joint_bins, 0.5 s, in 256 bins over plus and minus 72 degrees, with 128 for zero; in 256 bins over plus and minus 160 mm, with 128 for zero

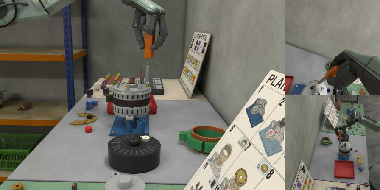R joints 15 20 100 -20 -88 30, 650 -205 270, 0 0 -100, 65 -76 0, 19, tips 18 38 148, 31 76 149, 8 76 150, -13 51 67. Torso joints 817. Base. Camera 238 -950 323, 45 86 -25, 89 -46 2

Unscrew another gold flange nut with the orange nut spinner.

128 128 126 128 130 129 10 128 128 128 128 128 128 128 128 128 128 128 128 128 128 128 128
